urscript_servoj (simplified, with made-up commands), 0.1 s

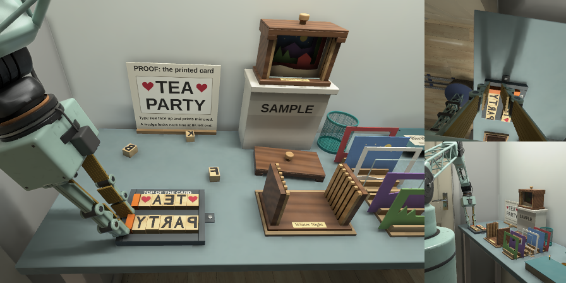R joints 30 65 66 -10 67 156, 775 -495 47, -34 0 -94, 0 -100 0, 33. Torso joints 272. Camera 618 -189 471, -6 -80 -60, -100 4 5
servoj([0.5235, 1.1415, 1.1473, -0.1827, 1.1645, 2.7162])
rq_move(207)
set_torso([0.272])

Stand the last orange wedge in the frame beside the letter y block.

servoj([0.5240, 1.1414, 1.1473, -0.1819, 1.1646, 2.7152])
rq_move(187)
